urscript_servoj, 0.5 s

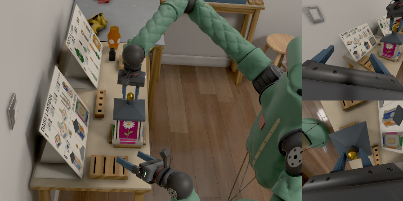R joints 122 44 -111 111 -69 84 -21, 707 -169 990, 0 0 -100, 99 -12 0, 40. L joints 29 29 2 131 -118 67 -28, 716 231 1038, 74 -67 -11, -64 -63 -43, 110. Torso joints 488. Camera 800 1238 2115, -10 -77 -63, -99 6 9
servoj([2.1251, 0.7623, -1.9416, 1.9344, -1.2020, 1.4602, -0.3745]) # right
rq_move(162) # right
servoj([0.4996, 0.5016, 0.0274, 2.2843, -2.0556, 1.1719, -0.4974]) # left
rq_move(0) # left
set_torso([0.488])

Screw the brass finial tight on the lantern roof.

servoj([2.1248, 0.7607, -1.9403, 1.9322, -1.1998, 1.4619, -0.3793]) # right
rq_move(255) # right
